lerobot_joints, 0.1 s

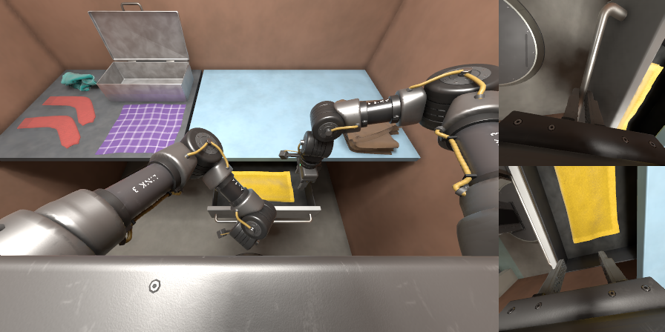R joints 88 26 -116 109 -65 -10 -99, 453 -194 896, 0 0 -100, 100 0 0, 61. L joints 66 -17 -134 102 -75 -49 -50, 325 11 769, 40 0 -92, 92 0 40, 12. Torso joints 824. Base. Head 0 57. Camera 118 0 1507, 54 0 -84, 0 -100 0
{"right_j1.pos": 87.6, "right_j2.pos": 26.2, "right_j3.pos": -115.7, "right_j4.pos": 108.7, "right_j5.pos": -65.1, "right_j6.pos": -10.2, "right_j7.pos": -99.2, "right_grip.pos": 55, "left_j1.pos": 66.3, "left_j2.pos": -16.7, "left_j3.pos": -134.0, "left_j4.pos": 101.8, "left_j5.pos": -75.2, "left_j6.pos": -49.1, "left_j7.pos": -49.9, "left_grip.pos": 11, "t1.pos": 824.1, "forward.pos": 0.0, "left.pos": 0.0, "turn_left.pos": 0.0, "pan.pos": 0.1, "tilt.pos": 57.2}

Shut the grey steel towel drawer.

{"right_j1.pos": 87.7, "right_j2.pos": 26.2, "right_j3.pos": -115.6, "right_j4.pos": 108.5, "right_j5.pos": -65.2, "right_j6.pos": -9.9, "right_j7.pos": -99.3, "right_grip.pos": 55, "left_j1.pos": 65.7, "left_j2.pos": -17.4, "left_j3.pos": -135.3, "left_j4.pos": 98.6, "left_j5.pos": -78.0, "left_j6.pos": -53.6, "left_j7.pos": -48.2, "left_grip.pos": 0, "t1.pos": 822.9, "forward.pos": 0.0, "left.pos": 0.0, "turn_left.pos": 0.0, "pan.pos": 0.1, "tilt.pos": 57.2}
